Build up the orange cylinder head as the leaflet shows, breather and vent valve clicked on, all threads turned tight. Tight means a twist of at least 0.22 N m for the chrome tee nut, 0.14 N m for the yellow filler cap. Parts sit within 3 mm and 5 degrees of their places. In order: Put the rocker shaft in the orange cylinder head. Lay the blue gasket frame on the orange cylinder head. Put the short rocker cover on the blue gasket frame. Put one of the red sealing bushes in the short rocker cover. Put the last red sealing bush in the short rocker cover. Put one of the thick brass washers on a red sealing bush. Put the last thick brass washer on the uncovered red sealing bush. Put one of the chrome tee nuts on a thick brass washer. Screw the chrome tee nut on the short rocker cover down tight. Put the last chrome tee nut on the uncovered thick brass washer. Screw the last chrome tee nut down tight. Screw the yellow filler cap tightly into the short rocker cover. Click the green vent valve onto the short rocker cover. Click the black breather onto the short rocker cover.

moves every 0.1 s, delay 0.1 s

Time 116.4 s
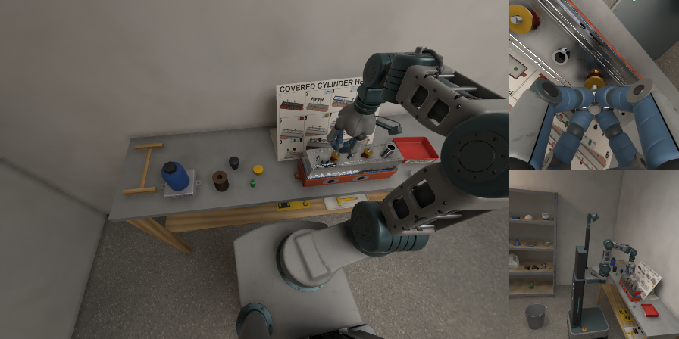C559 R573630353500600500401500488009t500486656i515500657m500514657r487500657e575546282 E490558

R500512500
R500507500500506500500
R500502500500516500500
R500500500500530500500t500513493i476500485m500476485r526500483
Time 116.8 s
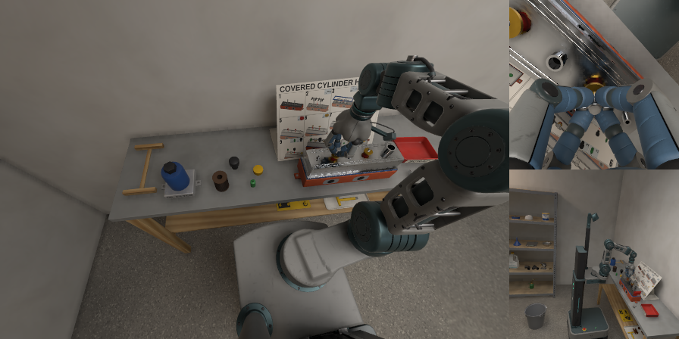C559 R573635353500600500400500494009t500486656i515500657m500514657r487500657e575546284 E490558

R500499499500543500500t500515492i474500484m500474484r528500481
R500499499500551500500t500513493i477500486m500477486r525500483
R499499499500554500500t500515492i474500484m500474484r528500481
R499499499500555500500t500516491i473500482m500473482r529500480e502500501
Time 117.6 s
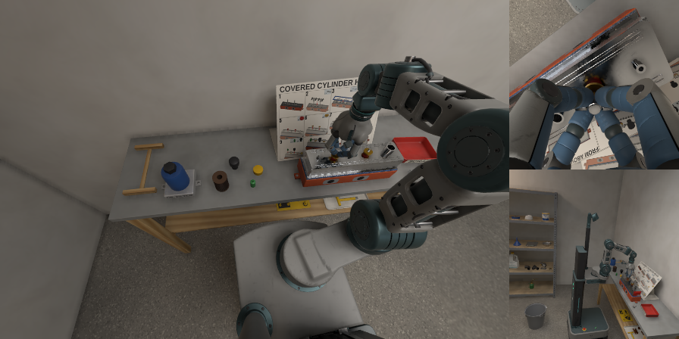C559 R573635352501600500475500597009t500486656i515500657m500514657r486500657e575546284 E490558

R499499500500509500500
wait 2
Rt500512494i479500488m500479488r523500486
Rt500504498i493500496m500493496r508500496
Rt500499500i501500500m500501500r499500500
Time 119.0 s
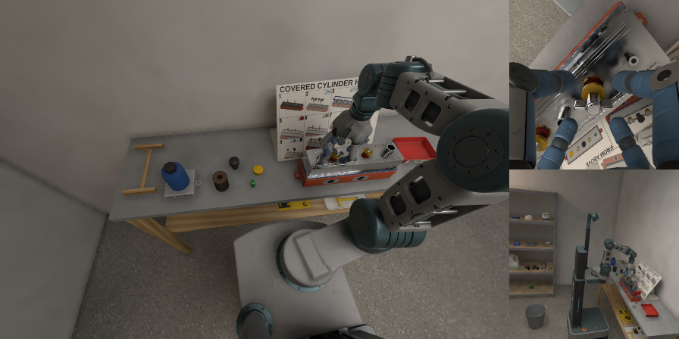C559 R573635353500600500488500599061t500460657i540500657m500540657r459500657e575546284 E490558

R501501492
R504502486
R513502485500500501500
R520501484
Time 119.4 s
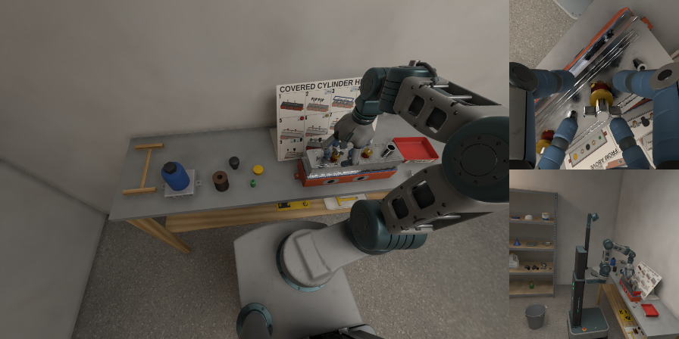C559 R574635349500600500488500599061t500459657i540500657m500540657r459500657e575546281 E490558

R516500480
R504500475
R489499477
R479500484
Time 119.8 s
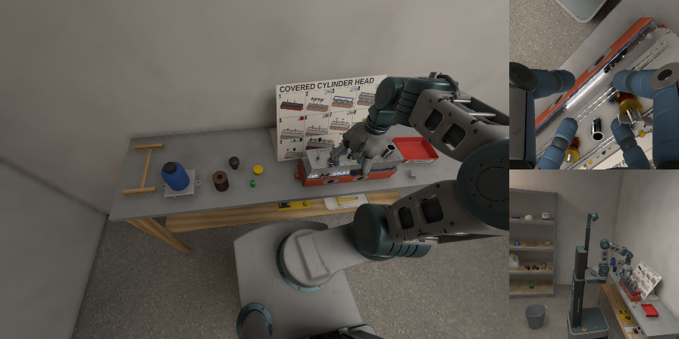C559 R579635340499600501488499599064t500459657i540500657m500543658r459500657e576547273 E490558

R474500499499500500500
R475500513
R486500524
R500501527m500504501
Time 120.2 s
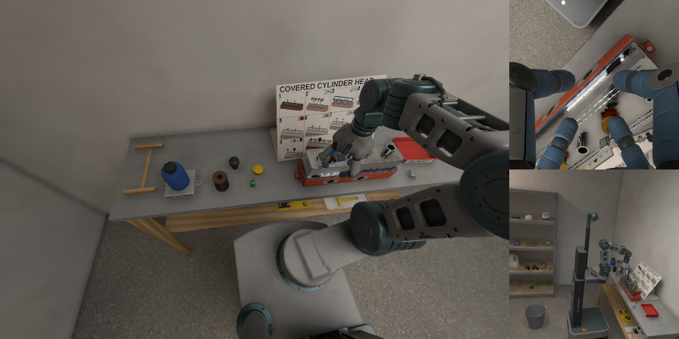C559 R569635340500600500489500599058t500459657i540500657m500537656r459500657e576547271 E490558

R515501521m500505501
R524500511m500505501
R525500496m500505501
R521500484
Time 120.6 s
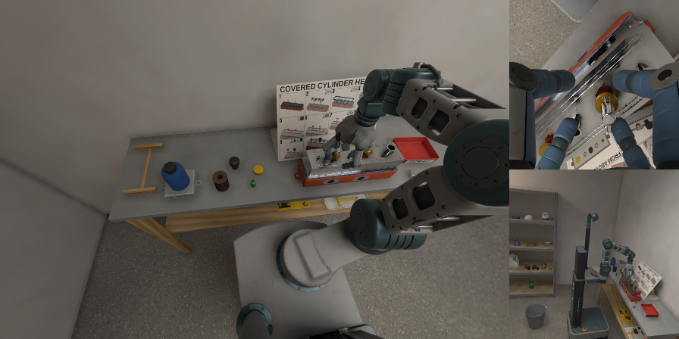C559 R576635347499600500488500599063t500459657i540500657m500542658r459500657e575546280 E490558

R508500476
R494499474m500497500
R481500482m500495499
R474500493m500493499
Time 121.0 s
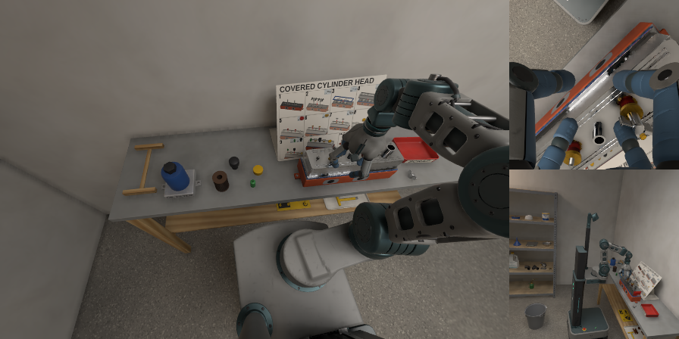C559 R577635338500600500489500599066t500459657i540500657m500545658r459500657e575547271 E490558

R474500510m500496499
R481500521m500498500
R496501527m500502501
R510501525
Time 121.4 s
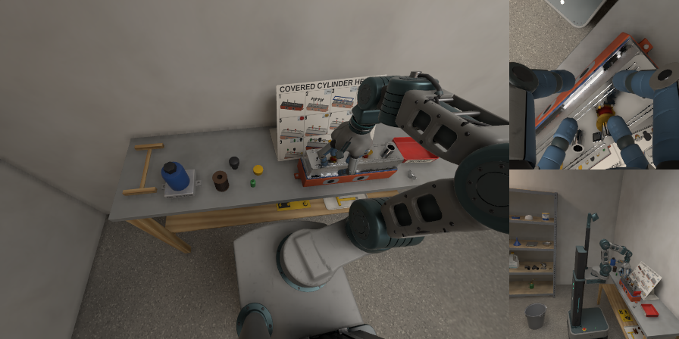C559 R569635342500600500489500599056t500459657i540500657m500535656r459500657e576547273 E490558

R521500514m500506502
R526500501m500506501
R522500486m500505501
R513500477
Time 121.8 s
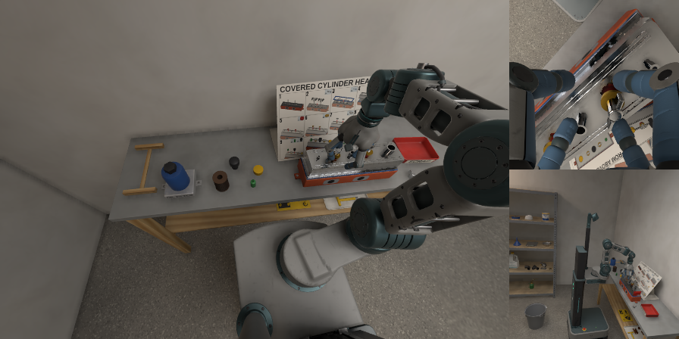C559 R577635346499600500488500599064t500459657i540500657m500543658r459500657e575546279 E490558

R498499474
R485500478m500496499
R476500491m500494498
R472500505m500495498
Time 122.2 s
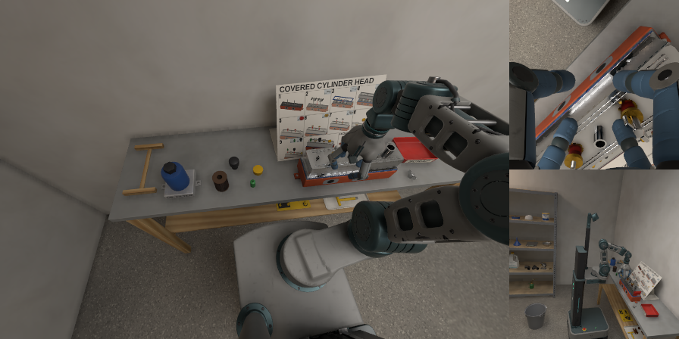C559 R576635337500600500489500599064t500459657i540500657m500543658r459500657e575547269 E490558

R479500519m500497499
R491500526
R506501525m500504501
R518501519m500506502e502498518
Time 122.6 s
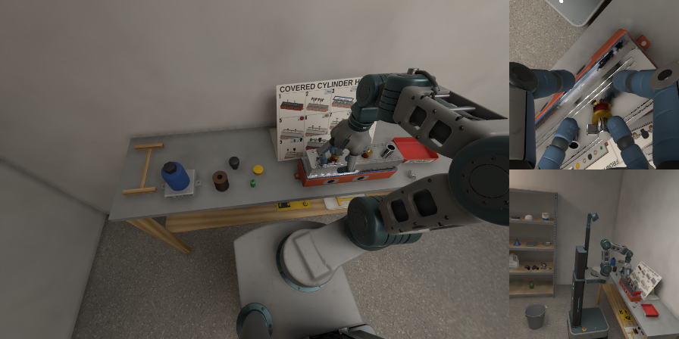C559 R569635345500600500488500599057t500459657i540500657m500535656r459500657e575547275 E490558

R526500504m500506502
R526500490m500505502
R515499479
R502500474
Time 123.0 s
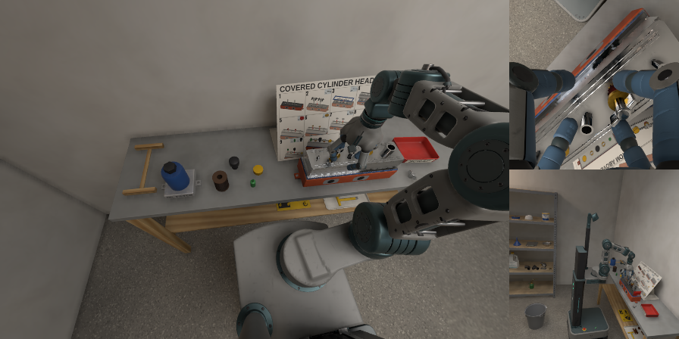C559 R579635345499600500488500599066t500459657i540500657m500544658r459500657e576546278 E490558

R488500477m500496499
R478500486m500494499
R473500501m500494498
R475500514m500497499
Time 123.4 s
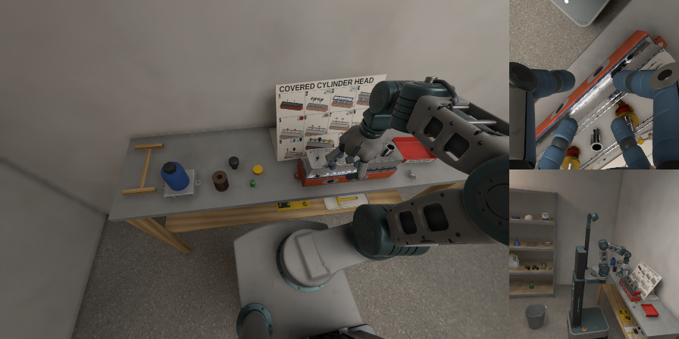C559 R573635337500600500489500599062t500459657i540500657m500541658r459500657e576547269 E490558

R488500524
R502501527m500503501
R516501521m500505501
R525500510m500506502
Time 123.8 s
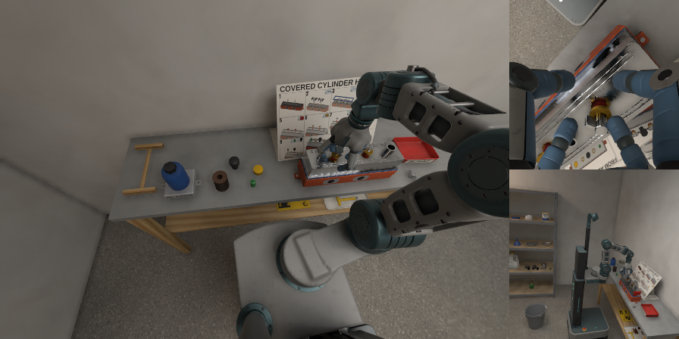C559 R571635346500600499488500599057t500459657i540500657m500536656r459500657e575547277 E490558

R526499494m500506501
R520500481m500503501
R507500473
R493501471m500489499
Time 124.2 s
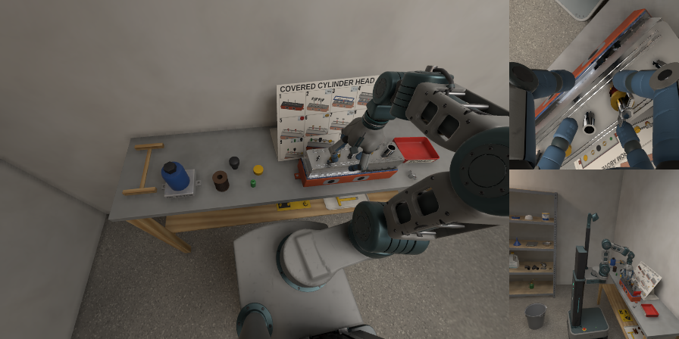C559 R579635344499600500489499599076t500459657i540500657m500555659r459500657e575546276 E490558

R479501479m500480497
R470499487m500468496
R472492491m500458495
R485485495m500447494
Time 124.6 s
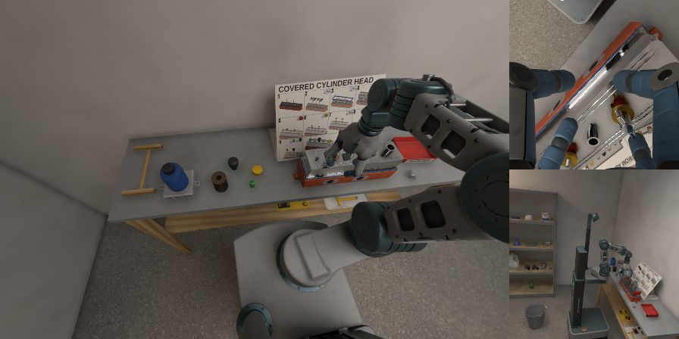C559 R572635339500600501492499600097t500459657i540500657m500575658r459500657e575547268 E490558

R503486520m500444490
R511495544m500453487
R505500540m500494498
R500500515m500515505
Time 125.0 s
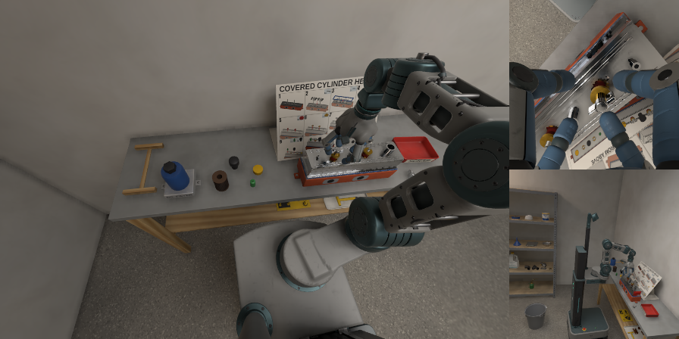C559 R573630351499600499489501599040t500459657i540500657m500519650r459500657e575547279 E490558

Rm500521507
hold
Rm500507502
R500500500m500503501
